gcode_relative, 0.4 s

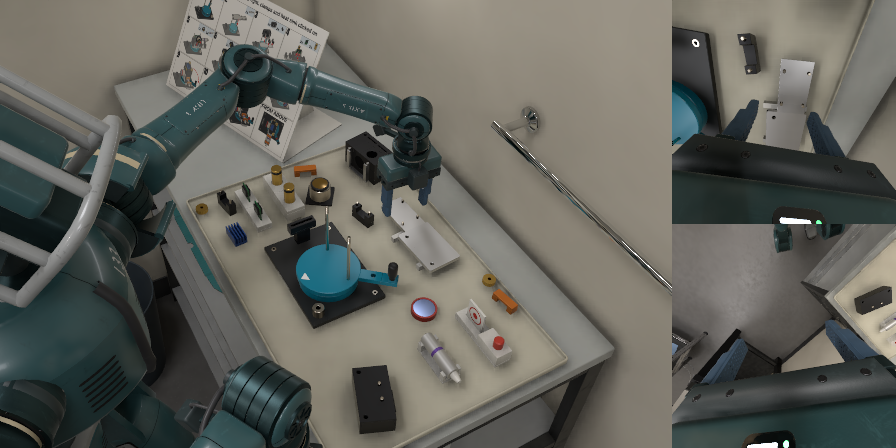R 371 -189 1168, 0 0 -100, 0 100 0, 110. L 478 523 928, -1 -1 -100, 86 51 -1, 69. Base. Camera 469 -504 1935, -8 69 -72, 99 12 0

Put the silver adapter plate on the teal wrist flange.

T2 G91 G1 X5.2 Y10.6 Z-18.3 A0.4 B-0.2 C6.3 S68.6
